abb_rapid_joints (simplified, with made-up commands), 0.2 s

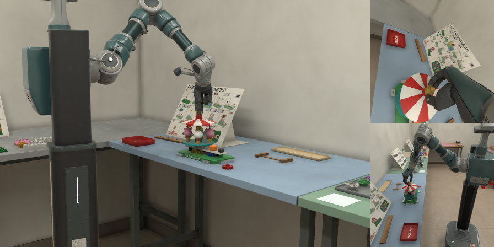R joints 150 37 80 118 91 69 41, 105 -574 190, 0 -1 -100, 89 -45 1, 19, tips 15 31 124, 23 67 125, 6 64 125, -10 40 62, -21 39 56. Torso joints 656. Base. Camera -1556 307 424, 89 -44 -15, -44 -90 0
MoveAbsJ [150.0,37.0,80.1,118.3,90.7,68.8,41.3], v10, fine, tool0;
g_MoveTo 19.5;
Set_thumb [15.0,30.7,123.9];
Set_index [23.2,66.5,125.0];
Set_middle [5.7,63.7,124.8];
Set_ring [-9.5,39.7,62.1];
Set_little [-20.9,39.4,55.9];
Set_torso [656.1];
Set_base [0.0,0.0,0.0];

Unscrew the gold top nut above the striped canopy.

MoveAbsJ [151.3,41.6,80.1,107.6,75.4,78.5,29.9], v300, fine, tool0;
g_MoveTo 4.7;
Set_thumb [16.1,39.9,121.1];
Set_index [23.3,60.5,124.0];
Set_middle [5.6,59.1,123.1];
Set_ring [-9.6,39.7,59.9];
Set_little [-20.4,40.1,54.5];
Set_base [0.0,0.1,0.0];
